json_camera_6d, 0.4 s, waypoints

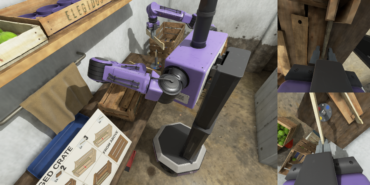R 123 -473 1146, 10 67 74, -92 34 -18, 6. L 23 -8 1013, 10 67 74, 95 17 -28, 28. Base. Camera 1628, -10 -67 -74
{"right": {"position": [0.123, -0.473, 1.146], "rotation": [0.372, 0.662, -0.651, -0.923, 0.339, -0.183], "gripper": 0.006}, "left": {"position": [0.023, -0.008, 1.013], "rotation": [0.308, -0.726, 0.615, 0.946, 0.167, -0.277], "gripper": 0.028}, "base": [0.000, 0.000, 0.000]}

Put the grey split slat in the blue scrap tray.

{"right": {"position": [0.124, -0.473, 1.146], "rotation": [0.372, 0.661, -0.651, -0.923, 0.339, -0.182], "gripper": 0.000}, "left": {"position": [0.023, -0.006, 1.014], "rotation": [0.308, -0.726, 0.615, 0.946, 0.167, -0.277], "gripper": 0.000}, "base": [0.000, 0.000, 0.000]}
